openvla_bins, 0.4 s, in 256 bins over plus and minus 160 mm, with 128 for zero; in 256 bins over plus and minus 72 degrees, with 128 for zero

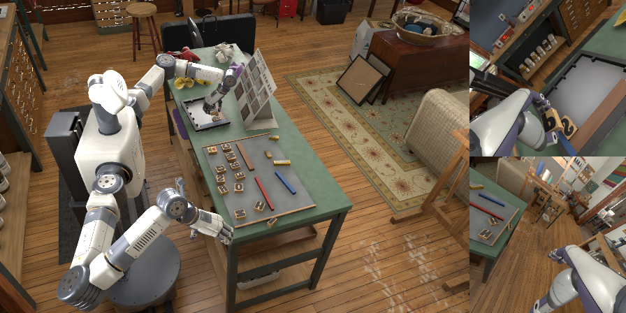R -77 255 1136, -3 71 70, 100 -3 7, 96, tips 15 -12 123, 21 106 124, 4 106 125, -13 107 122, -28 104 102. L -113 -247 1909, 8 70 71, 99 -16 5, 37, tips 15 -21 124, 24 -73 126, 7 -73 125, -10 -42 56, -22 -42 51. Base. Camera 1249, 3 -71 -70

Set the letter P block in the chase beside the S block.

128 128 128 128 128 128 255 128 128 128 128 128 128 128 128 128 128 128 128 128 128 128 123 121 160 129 113 113 60 128 128 128 128 128 128 128 128 128 128 128 128 128 128 128 128 128 128
